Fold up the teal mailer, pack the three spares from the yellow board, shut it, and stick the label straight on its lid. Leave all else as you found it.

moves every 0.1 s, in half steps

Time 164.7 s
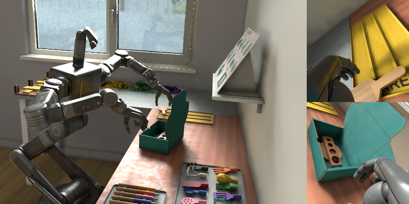C517 R486647607516599507592483536050t515514624i524579625m506579625r490540566l478539560e385620567 L524668771503600500400503497071t515496625i521410626m504410626r487409622l472408608e447602828

L497548500
L497540500
L499524499
hold
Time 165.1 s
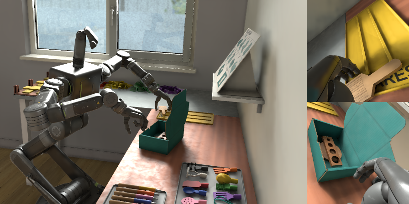C517 R486647607516599507592483536050t515514624i524579625m506579625r490540566l478539560e385620567 L524675771503600500400503497071t515496625i521410626m504410626r487409622l472408608e449604827

hold
hold
Lt500495500i500505500m500506500r500505500l500508501
Lt500490500i500510500m500511500r500511500l500513501
Lt500489500i500511500m500512500r500512500l500513500
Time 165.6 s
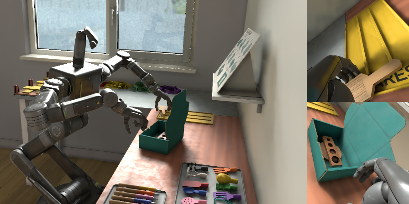C517 R486647607516599507592483536050t515514624i524579625m506579625r490540566l478539560e385620567 L524675771503600500400503497058t515490625i521417626m504417626r487417622l473418609e449604827

Lt500489500i500511500m500512500r500512500l500511500
Lt500490500m500506500r500505500l500505500
Lt500497499i500502499m500501499r500505500l500502500
Lt500485498i499506499m500502499r500502499
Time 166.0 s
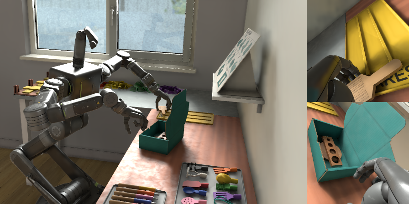C517 R486647607516599507592483536050t515514624i524579625m506579625r490540566l478539560e385620567 L524675771503600500400503497051t516488625i521422625m504422626r487424622l472425609e449604827

Lt501474495i499512498m500506498r501503499l500499500
Lt501471494i499514498m500507498r501503499
Lt501470493i500517497m500510498l500501500
Ll500503500
hold
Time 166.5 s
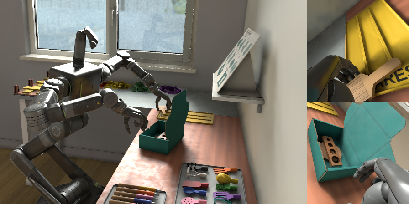C517 R486647607516599507592483536050t515514624i524579625m506579625r490540566l478539560e385620567 L524675771503600500400503497048t516485624i521422625m504422625r488423622l472426609e449604827

hold
L499480501
L499458501
L499434499
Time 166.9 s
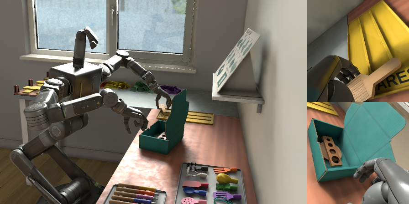C517 R486647607516599507592483536050t515514624i524579625m506579625r490540566l478539560e385620567 L524671771503600500400503497048t516485624i521422625m504422625r488423622l472427609e448603827

L497420494
L499412484
L497416466500504500500
L498444429500508500500
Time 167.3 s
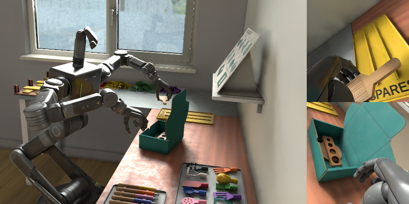C517 R486647607516599507592483536050t515514624i524579625m506579625r490540566l478539560e385620567 L524655766504600500400504499048t516485624i521422625m504422625r488423622l472427609e447602828

L498476401501512501500t499471493m501510498
L498496381500512503500
L499500377500514500500
L498500376500514500500e612600417
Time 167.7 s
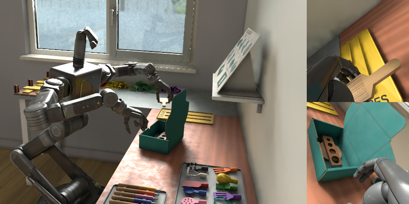C517 R486647607516599506592483536050t515514624i524579625m506579625r490540566l478539560e385620567 L524654747503600500400502506048t515485624i521422625m504422626r488423622l472427609e466620820

L496502377500514500500
L495500378500512500500
L494500377499514499500
L495498378499514499500
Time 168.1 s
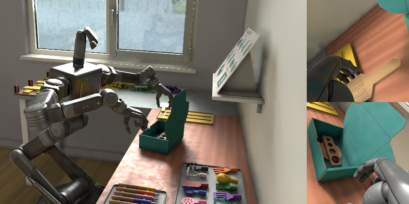C517 R486647607516599507592483536050t515514624i524579625m506579625r490540566l478539560e385620567 L524654723503600500401503515048t515485624i521422625m504422626r488423622l472427609e485634800

L495498378500514500500
L496496380500514500500
L496496380500514500500
L496496380499512499500e537502390
